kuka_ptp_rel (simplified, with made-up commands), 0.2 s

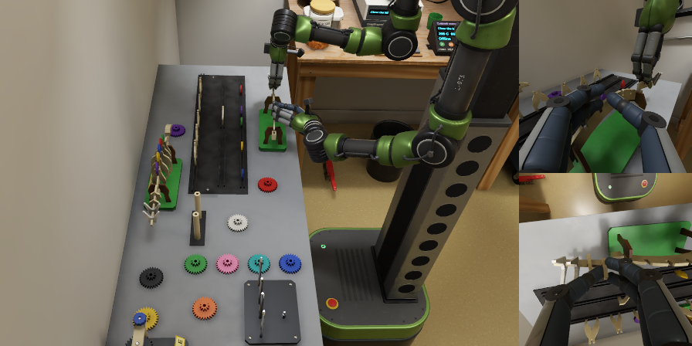R joints 7 -10 108 -32 -91 -98, 402 -298 976, 5 14 -99, 1 99 14, 0, tips 0 -8 144, 12 8 146, -12 7 146. L joints -36 -9 74 98 -51 -30, 398 -148 988, 67 -74 -7, -74 -65 -18, 3, tips 0 11 146, 12 -10 147, -12 -10 147. Torso joints 830. Base. Camera 549 1067 1945, -6 -69 -72, -100 4 5

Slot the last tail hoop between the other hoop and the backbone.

R: PTP_REL {A1 -0.07, A2 -0.09, A3 -0.50, A4 0.00, A5 0.46, A6 0.37}
L: GRIP(1.2)
